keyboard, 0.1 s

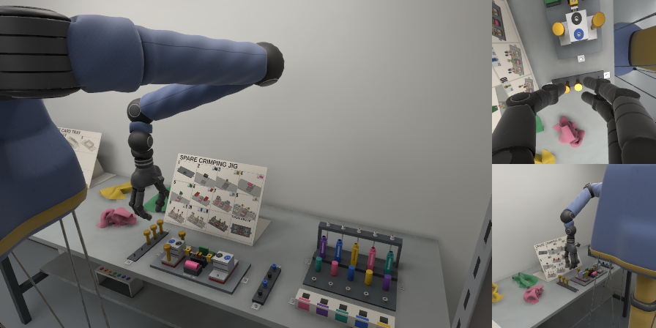R -352 582 996, 0 100 1, -64 1 -77, 28, tips 0 -26 177, 15 25 178, -15 25 178. Base. Camera 1543, -1 38 92, 100 3 0

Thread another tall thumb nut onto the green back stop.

> a7 f4 w3 q11 x1
